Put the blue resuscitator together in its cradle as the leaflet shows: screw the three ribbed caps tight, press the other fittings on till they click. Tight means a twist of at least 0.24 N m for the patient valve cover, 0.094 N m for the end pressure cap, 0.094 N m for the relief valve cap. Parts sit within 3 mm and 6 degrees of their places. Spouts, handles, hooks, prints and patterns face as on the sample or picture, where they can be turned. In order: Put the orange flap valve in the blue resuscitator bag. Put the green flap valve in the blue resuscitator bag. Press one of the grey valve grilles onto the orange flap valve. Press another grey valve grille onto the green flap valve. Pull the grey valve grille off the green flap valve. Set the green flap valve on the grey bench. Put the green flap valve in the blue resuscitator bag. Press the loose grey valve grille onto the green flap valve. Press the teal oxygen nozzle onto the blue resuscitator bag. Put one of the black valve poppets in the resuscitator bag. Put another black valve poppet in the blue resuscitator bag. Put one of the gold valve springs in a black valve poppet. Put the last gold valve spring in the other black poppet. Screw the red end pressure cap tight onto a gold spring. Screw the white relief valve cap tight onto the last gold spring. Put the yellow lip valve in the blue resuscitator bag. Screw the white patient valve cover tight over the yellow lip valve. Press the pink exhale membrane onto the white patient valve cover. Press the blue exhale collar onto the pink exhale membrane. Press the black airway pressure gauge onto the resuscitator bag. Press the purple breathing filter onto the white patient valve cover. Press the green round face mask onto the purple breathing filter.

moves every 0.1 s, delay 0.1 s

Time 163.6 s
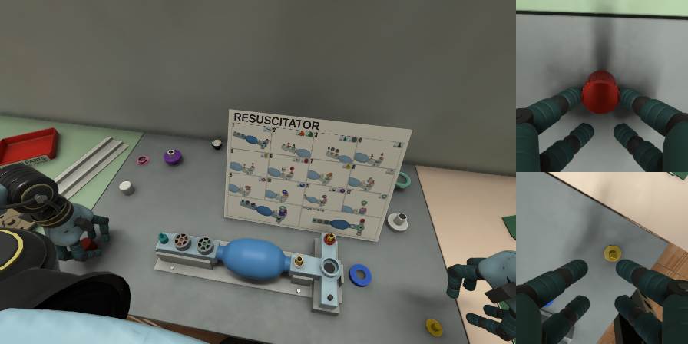C551 R588613271500600500532500405024t519480631i519520631m481520631r481480631e623546204 L402638306500600499514501599029t519521632i519476631m481485631r481518631e380535251

Lm500504500r500496500
Lm500504500r500496500
Lm500504500r500496500
Lm500504500r500496500
Lm500504500r500496500
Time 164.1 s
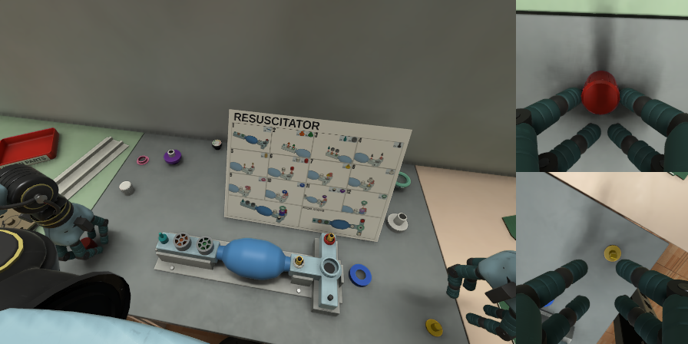C551 R588613271500600500532500405024t519480631i519520631m481520631r481480631e623546204 L402638306500600499514501599029t519521631i519476631m481492631r481513631e380535251

Lr500496500
Lr500496500
Lr500495500
L500499499r500499500
L501493499t500494498i500510497m500510495r500491495
L503486501t500488496i500519494m500518490r500483490
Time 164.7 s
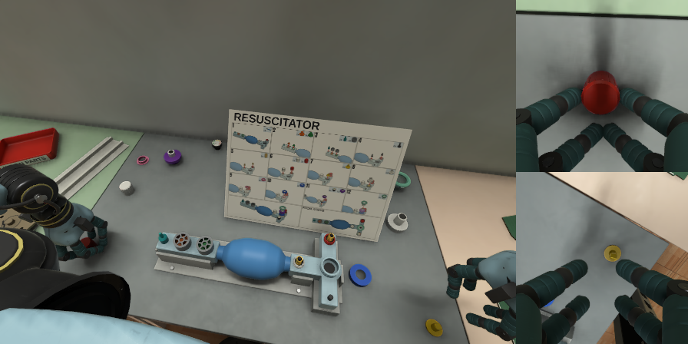C551 R588613271500600500532500405024t519480631i519520631m481520631r481480631e623546204 L402638306500600499514501599029t519521631i519476631m481494631r481508632e380535251

L514480507500498500500t500492497i500513496m500513493r500487493e500501498
L528478514500496500500t500492498m500513494r500488494e498506508
L542478520500492500500e496512519
L552480524500489500500t500491498i500514496m500514493r500487494e496516532
L559482524500487500500t500490497i500516495m500517491r500484492e497520541
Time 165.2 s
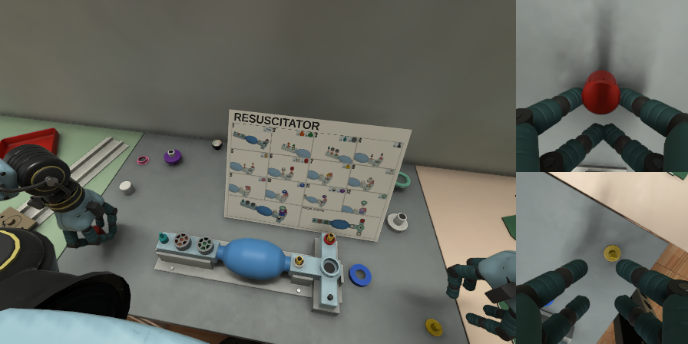C551 R588613271500600500532500405024t519480631i519520631m481520631r481480631e623546204 L412630311500600499509501600025t519520630i519478630m481496631r481507630e380536253

L562484522501487500500t500488496i500518494m500519490r500482491
L563485519501487500500t500487495i500521492m500521488r500480489
L564486517500487499500t500486494i500523491m500522486r500478487
L565486514500487499500t500485494m500522486r500477487
L566486512500487499500t500486495
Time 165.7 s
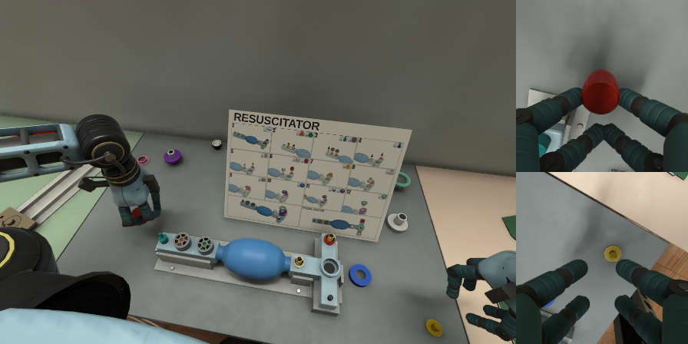C551 R588613271500600500532500405024t519480631i519520631m481520631r481480631e623546204 L438624320499600500489500599024t519518630i519478630m481497630r481507630e381545273

L566487509500487500500
L566487507500487499500
L566488505501487499500
L566488503501487499500
L567489500501487500500e551516549
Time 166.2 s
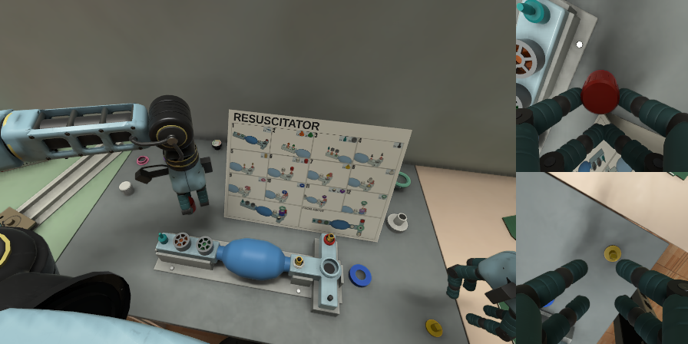C551 R588613271500600500532500405024t519480631i519520631m481520631r481480631e623546204 L466618324499600500471500596024t518518630i519478630m481497630r481507630e393556297

L567489498500487499500e555512544
L567489495500487499500e559509539
L566489493500487499500
L566490491500487499500
L566491489501487499500
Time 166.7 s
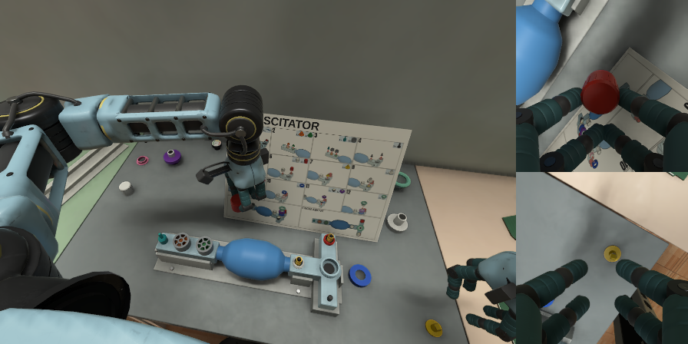C551 R588613271500600500532500405024t519480631i519520631m481520631r481480631e623546204 L495614323499600499453500588024t518518630i519478630m481497630r481507630e416561316

L566492486501487499500
L565493483501487499500
L564494480500486499500
L563495479500487499500
L558497477500487499500
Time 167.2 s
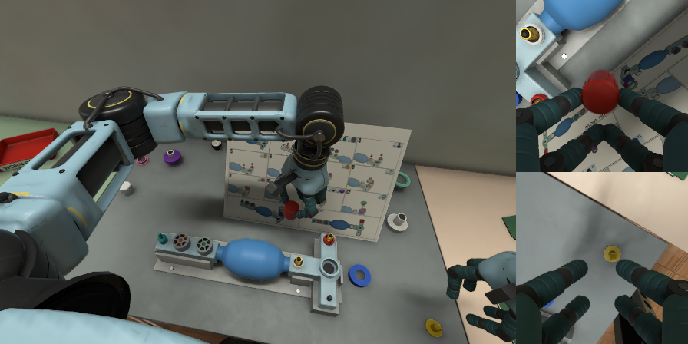C551 R587613271500600500532500405024t519480631i519520631m481520631r481480631e623546204 L523611317499600499436500577024t518518630i519478630m481497630r481507630e445563323

L552501478500488499500
L538504482501490499500
L525507487501493499500
hold
L503503497
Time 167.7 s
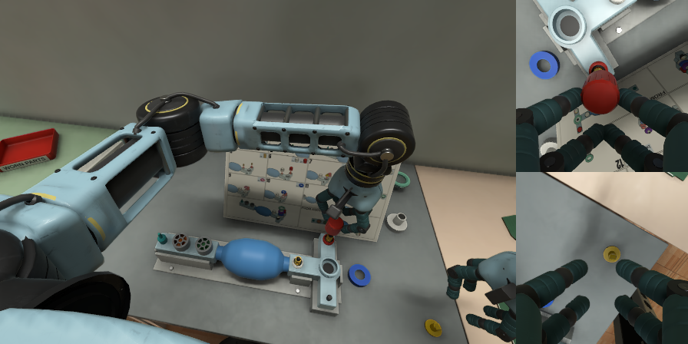C551 R587613271500600500532500405024t519480631i519520631m481520631r481480631e622546204 L541612310499600500426499567024t518518630i519478630m481497630r481507630e465564320

hold
L499500500500500499500
hold
L499501499
L496505498
L494510497
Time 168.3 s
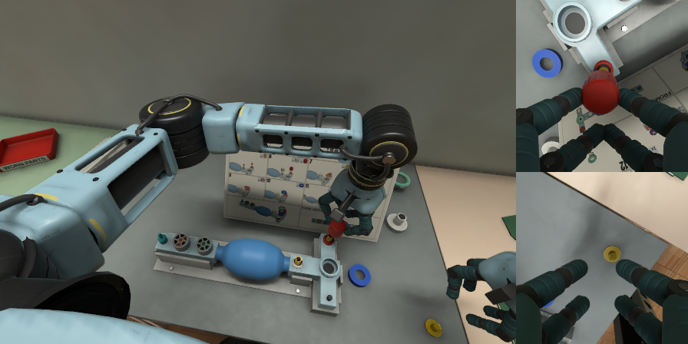C551 R587613271500600500532500405024t519480631i519520631m481520631r481480631e622546204 L542612309500600500425500566024t518518630i519478630m481497630r481507630e466564320

L494516498
L496519499
L498517500
L499513500
L499509499
